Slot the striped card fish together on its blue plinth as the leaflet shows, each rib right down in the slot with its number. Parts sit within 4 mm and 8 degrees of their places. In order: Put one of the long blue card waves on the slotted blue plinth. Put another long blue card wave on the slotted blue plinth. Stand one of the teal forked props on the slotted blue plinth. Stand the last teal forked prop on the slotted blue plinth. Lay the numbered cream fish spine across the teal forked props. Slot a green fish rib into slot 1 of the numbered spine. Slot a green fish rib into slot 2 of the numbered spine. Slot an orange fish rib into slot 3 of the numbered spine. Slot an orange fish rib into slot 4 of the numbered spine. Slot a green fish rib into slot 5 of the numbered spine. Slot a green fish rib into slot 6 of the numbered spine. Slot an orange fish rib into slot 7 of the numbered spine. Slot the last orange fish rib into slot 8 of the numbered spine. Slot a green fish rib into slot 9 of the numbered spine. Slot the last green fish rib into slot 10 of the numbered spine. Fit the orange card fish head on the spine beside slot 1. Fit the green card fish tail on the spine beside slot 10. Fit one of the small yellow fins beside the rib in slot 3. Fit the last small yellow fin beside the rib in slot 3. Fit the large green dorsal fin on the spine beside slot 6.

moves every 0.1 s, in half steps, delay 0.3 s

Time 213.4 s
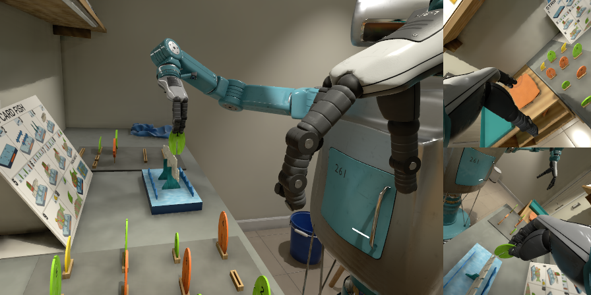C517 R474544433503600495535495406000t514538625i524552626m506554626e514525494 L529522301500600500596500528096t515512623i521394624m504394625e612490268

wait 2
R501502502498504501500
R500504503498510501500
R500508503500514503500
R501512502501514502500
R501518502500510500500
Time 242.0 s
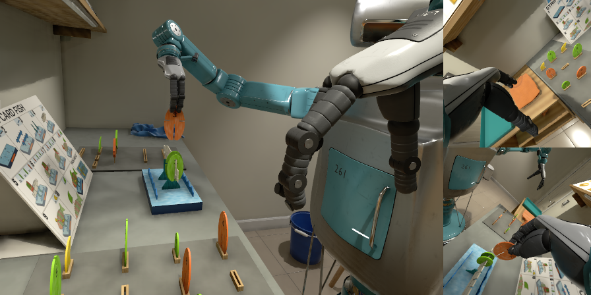C517 R471534440502600494531494405000t516540625i524555625m506553626e513522494 L529522301500600500596500528096t515512623i521394624m504394625e612490268

R500510500
hold
hold
hold
hold
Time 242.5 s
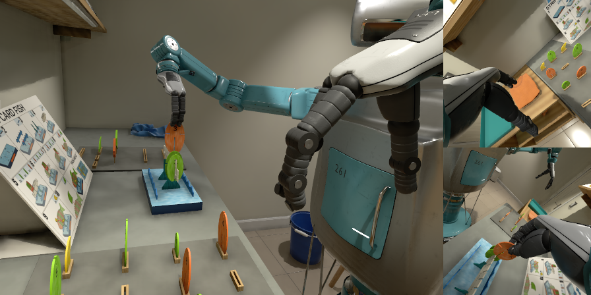C517 R472541442502600495533495406000t516540625i524555625m506553626e514525496 L529522301500600500596500528096t515512623i521394624m504394625e612490268

R500500500503494500500t499505498
R497504500506488501500
R497508500508486501500
R499512498508486501500
R500518500
R500524500
R500530500
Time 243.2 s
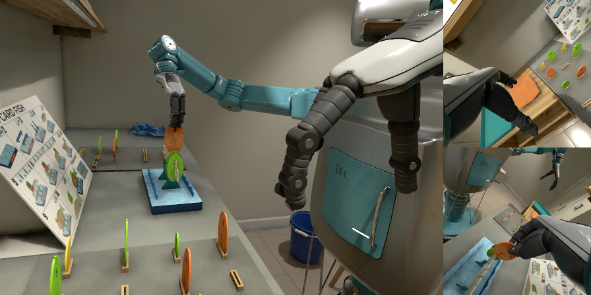C517 R471542442502600499541499409000t515540625i524555625m506553626e512524493 L529522301500600500596500528096t515512623i521394624m504394625e612490268

R500534500
R500528500
R500520500
R500510500
hold
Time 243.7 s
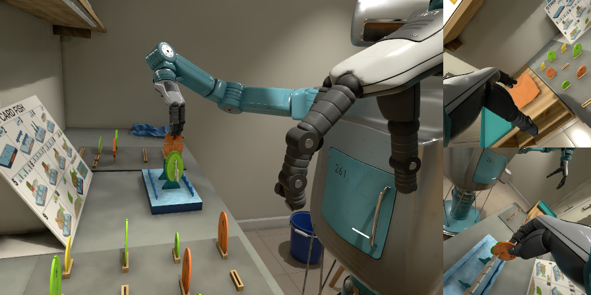C517 R471549442502600501543500410000t515540625i524555625m506553626e513527494 L529522301500600500596500528096t515512623i521394624m504394625e612490268

hold
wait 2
R497502500500498497500
R494502499502498493500
R492504499503498490500
R490504497503498490500
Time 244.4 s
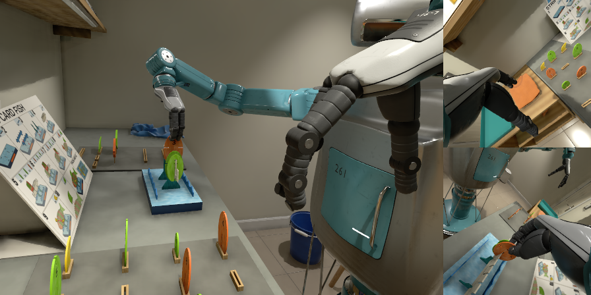C517 R471551442502600501543500410000t515540625i524555625m506553626e513528493 L529522301500600500596500528096t515512623i521394624m504394625e612490268

R493506498
R498506497500500497500
R500508497
R500508497
R502508499
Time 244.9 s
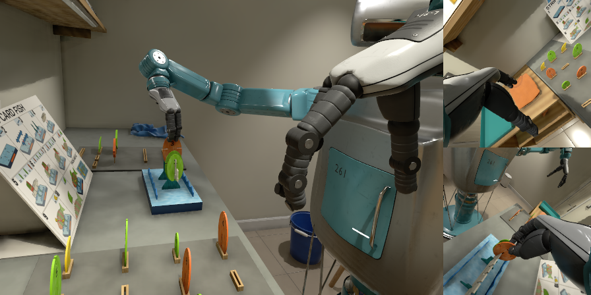C517 R469552442508600502544498410000t515540625i524555625m506553626e511528489 L529522301500600500596500528096t515512623i521394624m504394625e612490268

R501508502
R502508503500500503500
R504508502498500504500
R507506502496500508500
R508502504496500508500
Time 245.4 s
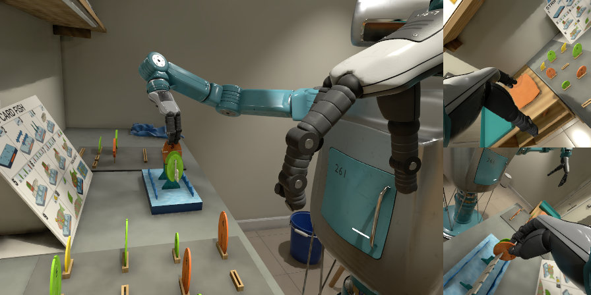C517 R470554441509600502544498410000t515540625i524555625m506553625e511529490 L529522301500600500596500528096t515512623i521394624m504394625e612490268

R505500503498500507500
R503500500
hold
R500500500
hold
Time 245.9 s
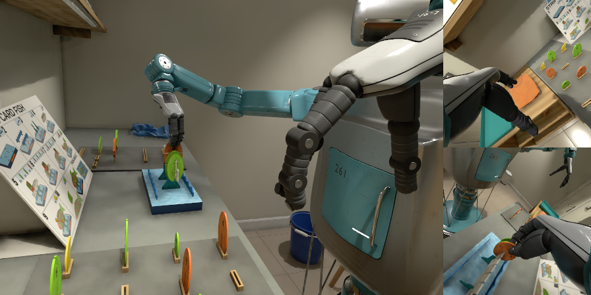C517 R471555442502600500544499410000t515540625i524555625m506553625e514530494 L529522301500600500596500528096t515512623i521394624m504394625e612490268

hold
R500516500t500503499m500498499
R500528500t501500500i500499500m500499500
R498526501t500499500i500501500m500501500
R498514501t500499500i500502500m500502500
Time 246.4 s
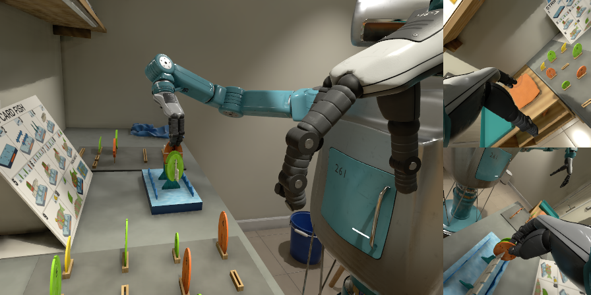C517 R471556442503600500544499410000t515539625i524555625m506553625e514530494 L529522301500600500596500528096t515512623i521394624m504394625e612490268

R500500503t500498500i500503500m500503500
R500492503t500497500i500504500m500503500
R500484503t500495500i500505500m500506500
R498482501t500496499i500502500
R499486498m500503500
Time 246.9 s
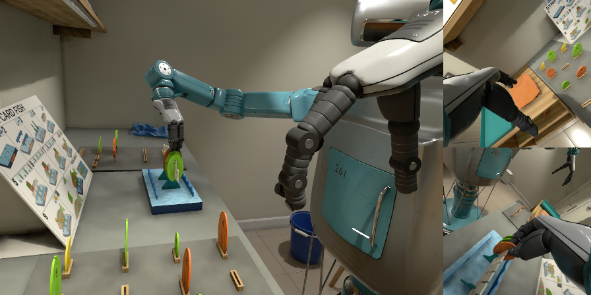C517 R471559442502600500544499410006t516537625i524558625m506556626e514532494 L529522301500600500596500528096t515512623i521394624m504394625e612490268

R499492498
hold
hold
Rt500501500
hold
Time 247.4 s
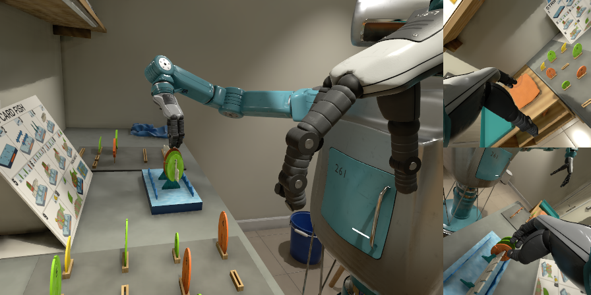C517 R471556442503600500544499410013t516533624i524561625m506561626e514530494 L529522301500600500596500528096t515512623i521394624m504394625e612490268

hold
R503494498500502500500t500495500i500505500m500505500
R505486493500506500500
R512480483500514500500e507490512
R519478469498524501500e512490521
R526480459498532501500
R530486454498536501500
R531488452497538500500
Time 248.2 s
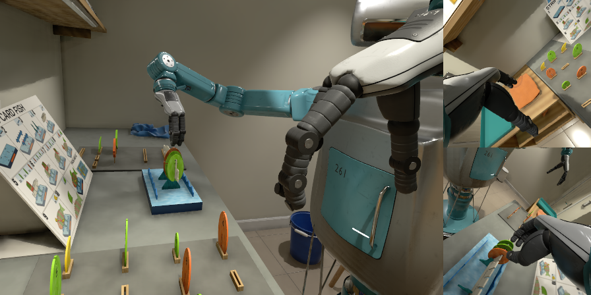C517 R473553439502600500535499406022t515529624i524565625m506566626e515529496 L529522301500600500596500528096t515512623i521394624m504394625e612490268

R531486452497540500500
R531488452497540500500
R533490451498538501500
R533494451498538501500
R531496452498540501500
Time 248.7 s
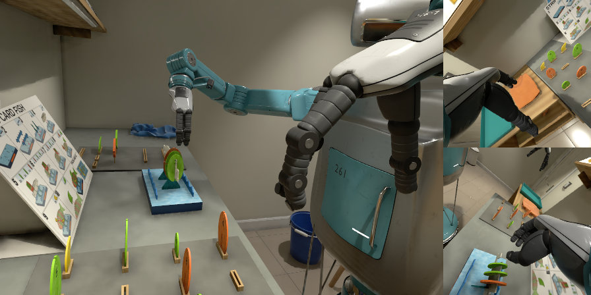C517 R481549426501600498501498400022t515529624i524565625m506566626e519529501 L529522301500600500596500528096t515512623i521394624m504394625e612490268

R531500452497540500500
R533500451497538500500
R533500451498538501500
R533500451498540501500
R531500452498540501500
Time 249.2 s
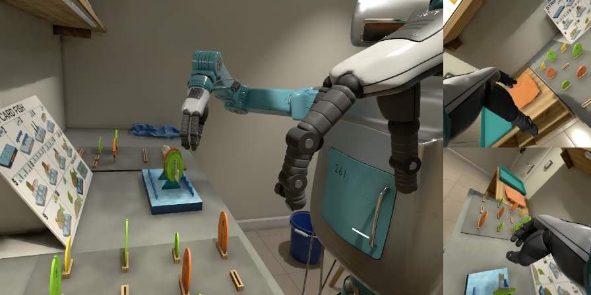C517 R489548413499600497467497406022t515529624i524565625m506566626e518528500 L529522301500600500596500528096t515512623i521394624m504394625e612490268

R531500452497540500500e471486454
R533500451497538500500e468484444
R533500451498538501500e465486433
R531500450500540500500e462490420
R531502450500540500500
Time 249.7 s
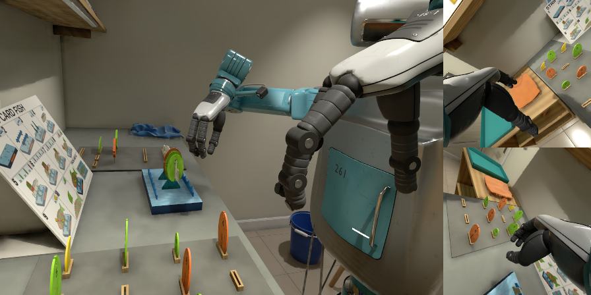C517 R497548401497600497436496423022t515529624i524565625m506566626e511525490 L529522301500600500596500528096t515512623i521394624m504394625e612490268

R533510451498540501500
R533526451498538501500e478486408
R531550452498536501500e484476416
R526570456498534501500e492470422
R521576468500528500500e496484437
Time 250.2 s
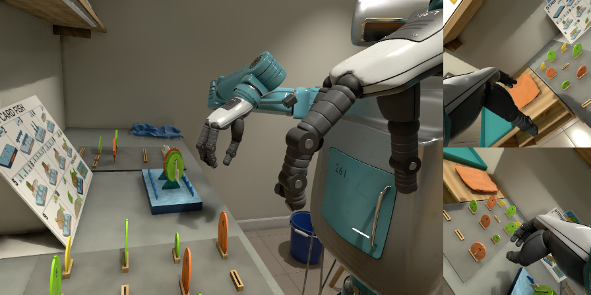C517 R505551388495600497413495451022t515529624i524565625m506566626e503523467 L529522301500600500596500528096t515512623i521394624m504394625e612490268

R512570480500518500500e500510454
R505552491e501522476
R500532497
R500516500
R500506500
